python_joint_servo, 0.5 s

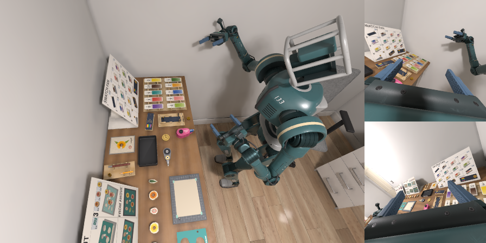R joints -5 51 50 116 -69 66 -6, 412 -396 400, 79 61 -7, 53 -75 -40, 110. L joints 0 14 10 142 -98 73 -26, 361 104 289, 46 -89 -7, -88 -46 9, 110. Torso joints 401. Base. Camera 620 586 1004, -7 -55 -83, -100 1 7
right.servo_j([-0.083, 0.894, 0.865, 2.033, -1.213, 1.147, -0.109])
right.gripper.move(0.110)
left.servo_j([0.000, 0.251, 0.180, 2.484, -1.716, 1.267, -0.450])
left.gripper.move(0.110)
torso.move(0.401)
base.move(0.000, 0.000, 0.000)

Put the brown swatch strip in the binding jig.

right.servo_j([-0.080, 0.899, 0.854, 2.032, -1.216, 1.140, -0.107])
left.servo_j([0.003, 0.252, 0.181, 2.475, -1.712, 1.267, -0.455])
base.move(0.027, 0.008, 0.032)
